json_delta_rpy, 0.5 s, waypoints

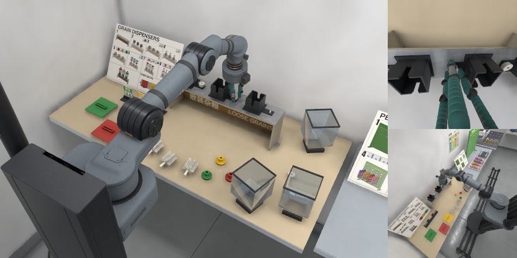R 796 -19 183, 24 4 -97, -65 75 -13, 27. Base. Camera -351 -510 1164, 62 38 -69, 52 -86 -1

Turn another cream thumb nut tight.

{"arm": {"position": {"x": 0.7, "y": 0.7, "z": 0.2}, "rotation": {"roll": 10.7, "pitch": 8.3, "yaw": -55.0}, "grip": 0.20}, "base": {"forward": 0.0, "left": 0.1, "turn_left": 0.0}}
